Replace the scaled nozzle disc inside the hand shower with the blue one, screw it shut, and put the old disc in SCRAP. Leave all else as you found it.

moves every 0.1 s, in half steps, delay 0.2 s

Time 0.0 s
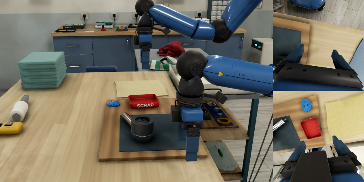C520 R508576537500600500496500600094e584541540 L533603417500600500504500400094e611554430

hold
L500496500
L500488500
L500486500
L502490500
L502492500
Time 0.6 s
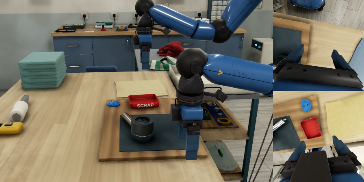C520 R508576537500600500496500600094e584541540 L533601417500600500504500400094e611554430

L500492500
L500492500
hold
hold
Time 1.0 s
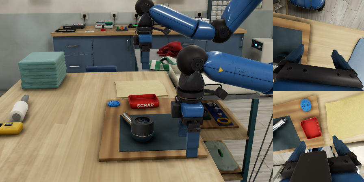C520 R508576537500600500496500600094e584541540 L533600417500600500504500400094e611554430

hold
R502504500 L500506500
R502518500e500518500 L500520500e500518500
R500532500e500536500 L500532500e500536500
R500534500e498540500 L500534500e500540500
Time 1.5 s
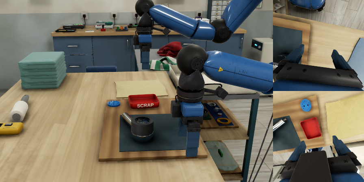C520 R508576537500600500496500600094e584541540 L533600417500600500504500400094e611554430

R498524500e498528500 L500524500e500528500
L500510500
hold
hold
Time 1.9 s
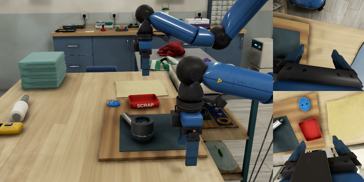C520 R508583537500600500496500600094e584549540 L533607417500600500504500400094e611561430

hold
hold
B501501501
B505505506
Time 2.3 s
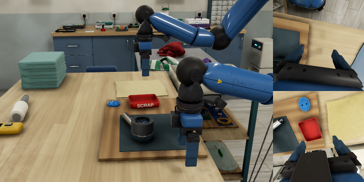C520 R508583537500600500496500600094e584549540 L533607417500600500504500400094e611561430

B511513513
B518521521
B523527527
B525529530
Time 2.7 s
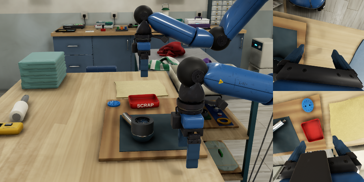C520 R504583530500600499493501600094e578549532 L532606411500600499507499400094e609561422

B524528529
B521524525
B515518519
B508509510
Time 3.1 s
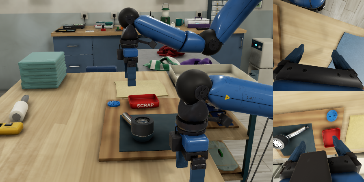C520 R490584501500600500484500599094e564549512 L529608385500600500516500401094e605561405

hold
hold
R502500506
hold
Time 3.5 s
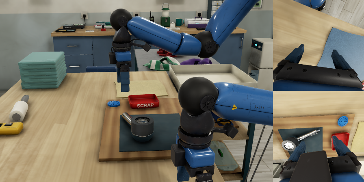C520 R487583493500600501482500598094e562549507 L529608378500600500518500402094e604561402

hold
hold
hold
hold
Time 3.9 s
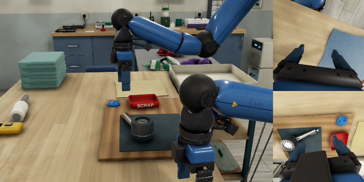C520 R487584494500600500482500598094e562549508 L529607379500600500518500402094e605561402

hold
L500498504
R500502498500492502500 L497498510500508500500
R500504496500484502496 L493496519500516500500
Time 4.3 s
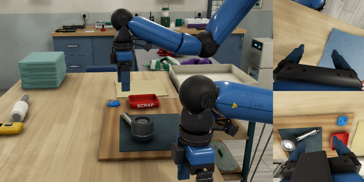C520 R487583494500600500482500598094e562549508 L529607379500600500518500402094e605561402

R500508496498480502500 L490492529500522500500
R500508498498476504493 L487490537500526500500
R500510500498470506500 L485488545500530500500
R500510498496466506494 L484488551500536500500
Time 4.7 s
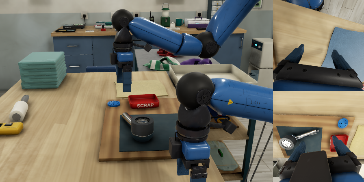C520 R487585493498600499470500595094e564550508 L527606384500600500505500400094e603561404

R500510498496466506500 L484488553500538500500
R502512496496466506497 L484488551500538500500
R502512494496464504500 L484488551500538500500
R500510496496464504496 L482488551500536500500
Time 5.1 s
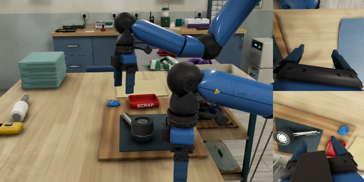C520 R487587493494600496447500585081e566552509 L524603395500600500478500402094e601560407

R500512496496466504500 L482488551502536500500
R502512496496466504497 L484488551502538500500
R502512496494464504500 L484488553500538500500
R502510496494464504497 L482486553500536500500
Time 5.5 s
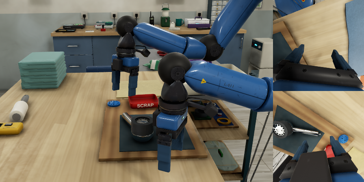C520 R487590492493599491426500567074e568553510 L520601407500600500451500413094e597559410

R502510496494466504500 L484486551500536500500
R502510496494466502497 L484488551500538500500
R502512496494464502500 L482488551500538500500
R502512496494464502496 L482488551502536500500
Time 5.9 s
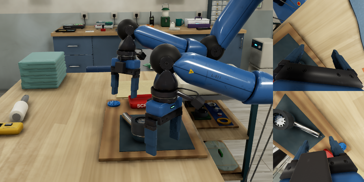C520 R487593491493599485410500544068e568553511 L516598418500600499428500430094e593556415

R504512496494466502500 L484486551502536500500
R504510496494466502497 L484488551500538500500
R504510496494464500500 L484488553500538502500
R502510496494464500497 L484490553500536500500
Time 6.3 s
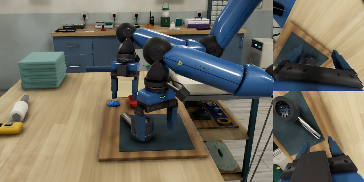C520 R488595490496598480402500522064e568553512 L512596428500600500413500450094e590554418

R504510496494466500500 L482490551500536500500
R504510496494466498497 L482490551502538500500
R504510496494464498500 L484490551502538500500
R504510496494466498500 L483490549500536502500
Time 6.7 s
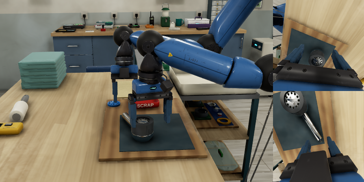C520 R489598489502597474400500491055e565552512 L508593441500600500402500481094e583550424

R504510498494474498500 L487492541500528502500
R504506498496480500497 L490494531500522500500
R502504498498484500500 L494496523500516500500
R502502498498490500500 L495496516500510500500
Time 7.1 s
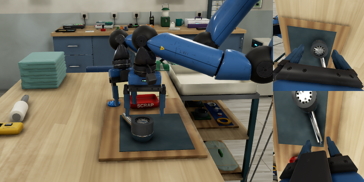C520 R489600488510595472405500468052e563550512 L504592451500600500400500506094e580546429

R502500500500496500500 L499498508500506500500
R502500500500498500500
hold
hold
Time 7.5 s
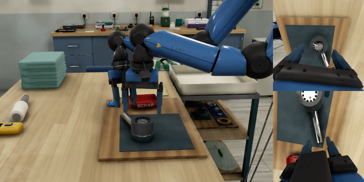C520 R489601488512595472408500462052e562549512 L503591454500600500401500513094e579545430

hold
hold
R502510496 L500502500502506500500
R503524492 L500506500502514500494
R505532490 L500512498500520500500
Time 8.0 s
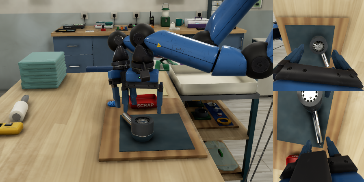C520 R490601487512595471408500462052e562549512 L503591454500600500401500515094e579545430

R503536490 L500514498500522500490
R503534490 L500520498500524500500
R503528490 L500528500500526500500
R503522492 L500534500500516500500
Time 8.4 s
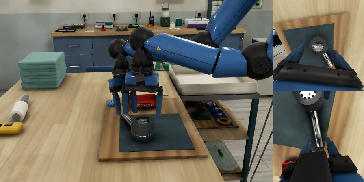C520 R490609485512595471408500462052e563550511 L503595454500600500405500531084e579545430

R504516496 L502536500
R502508498 L502532500
L500526500
L500518500
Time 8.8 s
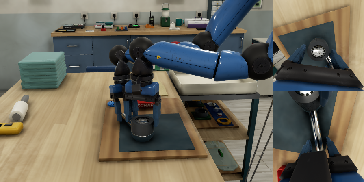C520 R491613484512595471408500462052e563550511 L503603454500600500407500538084e579545429

L500512500
L502506500
hold
L500500500
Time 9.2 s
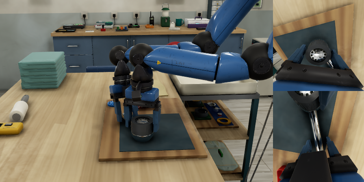C520 R491613484512595471408500462052e563550511 L503606454500600500407500537084e579545430

R502500500500500500460 L500500500500500500475
hold
hold
hold
hold
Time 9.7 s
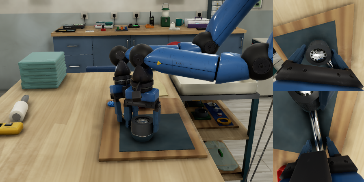C520 R491613484512595471408500462045e563550511 L503606454500600500407500537073e579545429

hold
hold
hold
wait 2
R498498498
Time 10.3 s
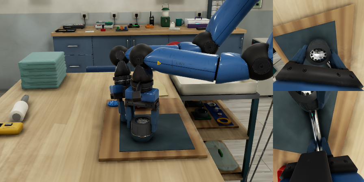C520 R491613484512595471408500462024e563550511 L503606454500600500407500537072e579545429

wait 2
R500498500
hold
L502500502500498500500
L502500500500474500500
L500500500500446500500
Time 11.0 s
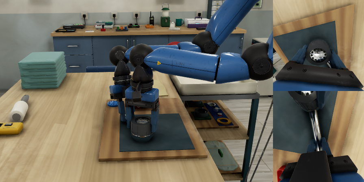C520 R491613484512595472408500462024e563550511 L503606454500600500407500536072e580545429

L500500500500418500500
L500500500500402500500
L500500500500398500500
L500500500500398498500
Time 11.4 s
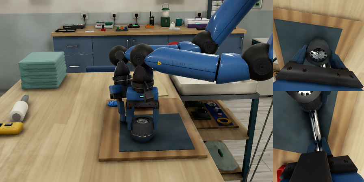C520 R491613484512595472408500461024e563549511 L503606454500600501400500491072e580546429

L500500500500398498500
L500498500500398500500
L500498500500398500500
L500500500500398498500
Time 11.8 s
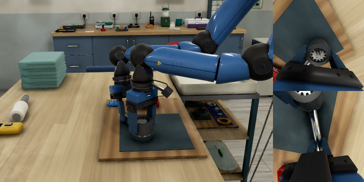C520 R491613484512595472408501461024e563549511 L503606454500600501436500423072e580546429

L500500500500398498500
L502498500500398500500
L502500500500396500500
L500500500500396498500
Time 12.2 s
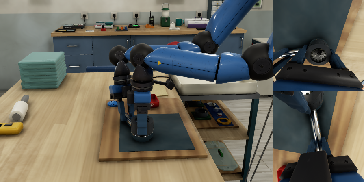C520 R491613484512595472408500462024e563549511 L503606454499600500509500400072e580546429

L500500500500398498500
L500500500500398500500
L502500500500398500500
L502498500500398500500
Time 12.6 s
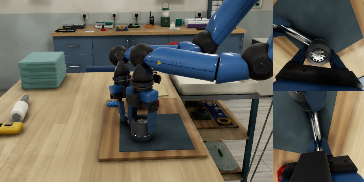C520 R491613484512595472408501462024e563549511 L503606454500600500577500436072e580545430

L502500500500398500500
L500500500500398500500
L500500500500398500500
L500500500500400500500
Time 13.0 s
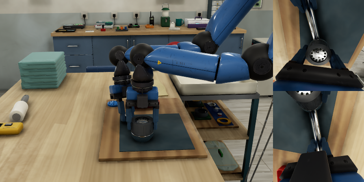C520 R491613484512595472408500461024e563549511 L503606454500600500600500509072e580546430

L500500500500412500500
L500500500500432500512
L502500500500462500500
L502500500500486500500
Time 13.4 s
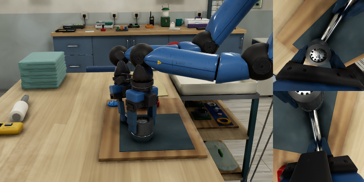C520 R491613484512595472408500462024e563549511 L503605454500600500567500574072e580545430

hold
L500498500500506500500
L500498500500530500500
L500498500500558500500
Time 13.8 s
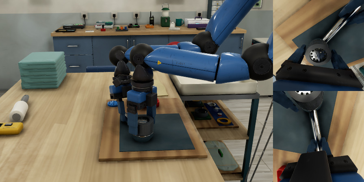C520 R491613484512595472408500461024e563550511 L503606454500600500562500578084e580546430

L500500500500582500500
L500500500500596500500
L500498500500602500500
L502498500500604500500
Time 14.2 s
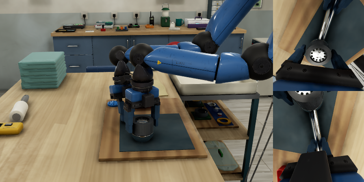C520 R491613484512595472408500462024e563550511 L503606454500600500595500530084e580545430

L502500500500604500500
L500500500500604500500
L500498500500604500500
L500498500500604500500
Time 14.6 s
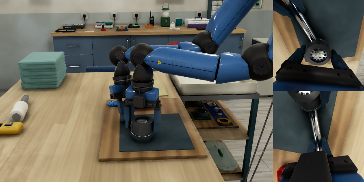C520 R491613484512595472408500462024e563550511 L503606454500600500588500453084e580546430

L502500500500604500500
L500500500500604500500
L500500500500604500500
L500498500500604500500
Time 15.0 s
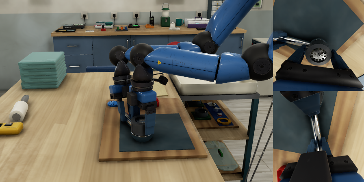C520 R491613484512595472408500462024e563550511 L503605454500600500537500407084e580546429

L502500500500604500500
L502500500500606500500
L502500500500604500500
L500498500500604500500
